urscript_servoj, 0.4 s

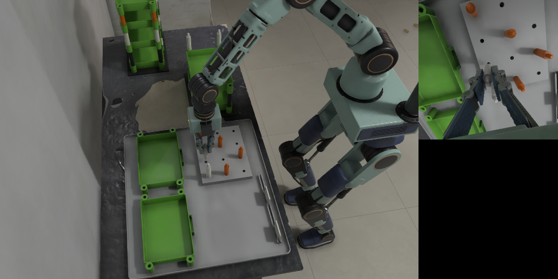R joints 6 45 18 95 -19 44 -69, 558 64 107, 0 -1 -100, -100 0 0, 15. Torso joints 371. Base. Camera 653 800 1128, -9 -60 -80, -99 16 -1
servoj([0.0977, 0.7797, 0.3105, 1.6503, -0.3299, 0.7651, -1.2025])
rq_move(226)
set_torso([0.371])
set_base([0.000, 0.000, 0.0000])

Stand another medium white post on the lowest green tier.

servoj([0.2210, 0.6749, 0.3446, 1.6549, -0.2937, 0.8657, -1.3248])
rq_move(255)
